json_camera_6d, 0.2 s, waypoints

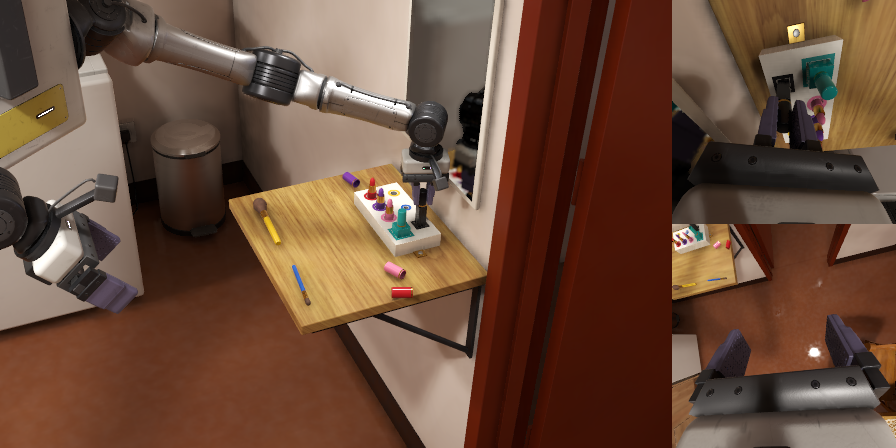R -275 57 1109, 61 44 66, 37 58 -73, 94. L 183 -60 1914, -1 81 59, -100 1 -4, 18. Base. Camera 2016, 1 -81 -58
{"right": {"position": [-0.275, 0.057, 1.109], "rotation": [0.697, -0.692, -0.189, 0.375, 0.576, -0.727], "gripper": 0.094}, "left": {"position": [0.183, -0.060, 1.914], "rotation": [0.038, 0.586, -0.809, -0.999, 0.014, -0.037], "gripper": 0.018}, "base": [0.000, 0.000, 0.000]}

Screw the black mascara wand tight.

{"right": {"position": [-0.275, 0.057, 1.109], "rotation": [0.697, -0.692, -0.189, 0.375, 0.576, -0.727], "gripper": 0.094}, "left": {"position": [0.184, -0.059, 1.913], "rotation": [-0.448, 0.516, -0.730, -0.894, -0.266, 0.361], "gripper": 0.013}, "base": [0.000, 0.000, 0.000]}
